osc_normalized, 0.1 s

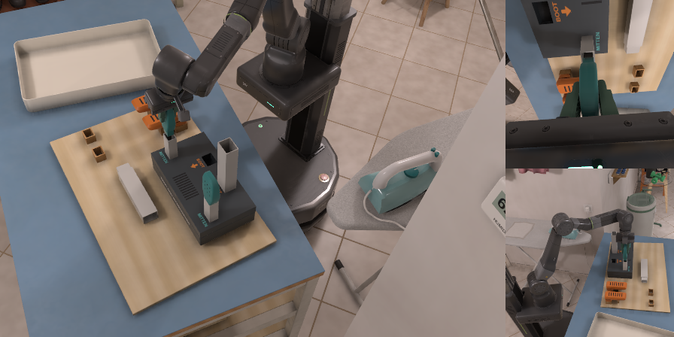R 634 99 245, -5 -26 -96, 98 -22 0, 22. Base. Camera 1171 887 1278, -45 -40 -80, -72 69 6

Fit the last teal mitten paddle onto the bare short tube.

[0.000, 0.000, 0.000, 0.000, 0.000, 0.000, 1.00, 0.000, 0.000, 0.000]
